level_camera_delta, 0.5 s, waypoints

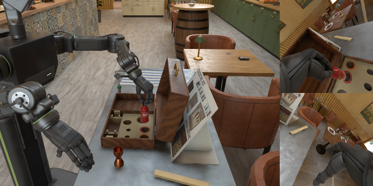R -178 439 483, 0 100 0, 94 0 -35, 81, tips 13 -10 103, 18 89 104, 3 90 105, -11 90 102, -24 88 86. L 15 512 921, 3 100 -1, -82 3 57, 11, tips 13 -26 104, 20 -49 105, 4 -50 105, -8 -35 47, -18 -35 43. Base. Camera 694, 0 45 89, 100 1 0

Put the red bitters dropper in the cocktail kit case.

R500500500500500500500 L502517494499500499489t502480493i498511496m500508496r500500500l500500500 B500500500
